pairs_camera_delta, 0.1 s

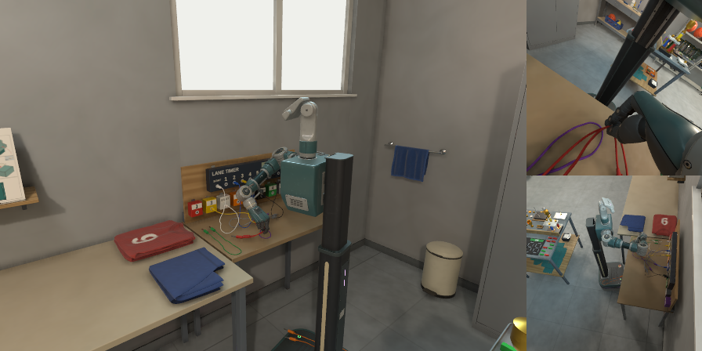R 8 286 1634, 13 92 37, 70 18 -70, 0, tips 14 39 125, 24 48 125, 5 51 126, -10 43 56, -22 42 51. Base. Camera 1556, 0 -96 -26

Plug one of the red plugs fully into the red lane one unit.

position x=+0 y=-1 z=+0 grip=+15 thumb thumb_x=+1 thumb_y=-12 thumb_z=-1 index index_x=+1 index_y=+17 index_z=+1 middle middle_x=+1 middle_y=+16 middle_z=-1 ring ring_x=+0 ring_y=-4 ring_z=+7 little little_x=+1 little_y=-2 little_z=+7 | base forward=+0 left=+0 turn_left=+0.0
